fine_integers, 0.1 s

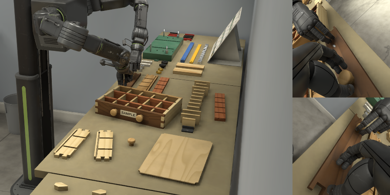R 380 -104 25, 0 -6 -100, 0 100 -6, 38, tips 13 14 104, 20 64 105, 5 65 105, -8 34 56, -18 33 50. L 380 65 36, 0 0 -100, -2 100 0, 29, tips 13 -19 105, 20 -60 105, 5 -60 105, -9 -35 52, -18 -34 47. Base. Camera 883 -1865 720, -20 91 -38, 97 23 4
38020,-10362,2546,17,31368,-983,3820,1263,1374,10435,1981,6445,10544,518,6464,10533,-826,3381,5577,-1817,3287,5023,38001,6454,3554,242,-31413,-50,2856,1299,-1856,10460,2038,-5970,10495,535,-5972,10500,-874,-3490,5191,-1807,-3384,4725,0,0,0

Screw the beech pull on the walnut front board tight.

38096,-10571,1858,31,31361,-1243,3946,1273,1372,10436,1966,6638,10610,529,6605,10635,-885,3380,5536,-1803,3295,5025,38059,6454,3511,232,-31400,-61,1860,1290,-2382,10460,2038,-5582,10496,534,-5446,10498,-878,-3426,5593,-1819,-3245,4964,-5,-5,1
